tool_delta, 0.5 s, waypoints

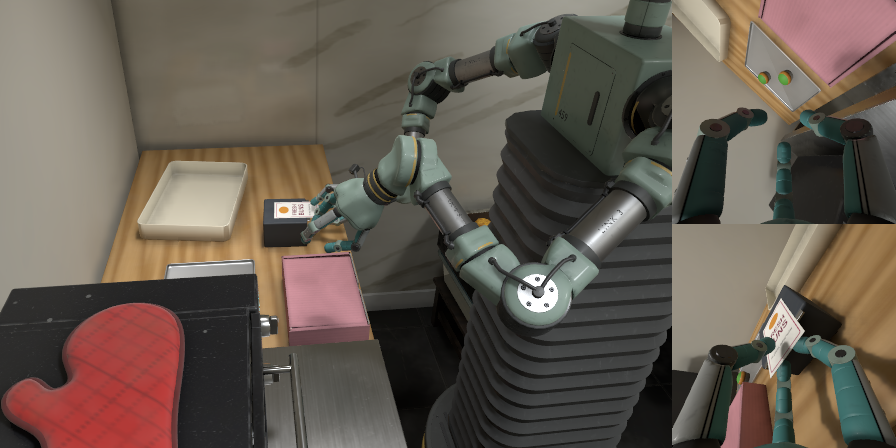R -26 794 1275, -96 26 -8, 26 97 2, 24, tips 0 -20 147, 17 10 147, -18 10 147. L -16 604 879, -63 75 19, 72 66 -21, 44, tips 0 29 146, 26 -15 147, -26 -15 146. Base. Camera 870, 1 55 84, 100 -3 0

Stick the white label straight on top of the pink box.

R500500500500500500483t500509500i492496500m509495500 L500500499500500500501t500501500i500501500m500500500 B499500500
